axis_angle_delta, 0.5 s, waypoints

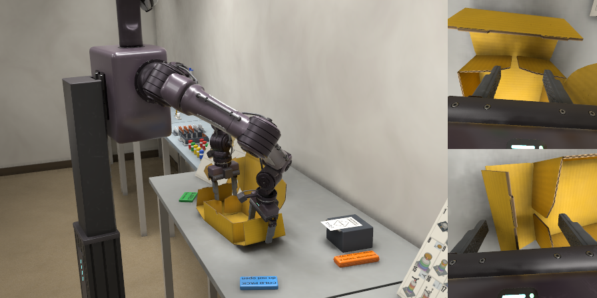R 399 -156 59, 0 31 -95, 0 95 31, 110. L 413 127 87, 5 0 -100, 100 0 5, 65. Base. Camera -441 -1642 813, 42 87 -27, 90 -44 -4

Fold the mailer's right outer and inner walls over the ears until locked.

right position: 0.2 1.8 -0.3; rotation: 0.99 -0.04 -0.10 4.4
left position: -0.2 0.1 -0.8; rotation: 0.03 1.00 -0.03 0.7; gripper: 6.6
base: 0.0 0.0 0.0
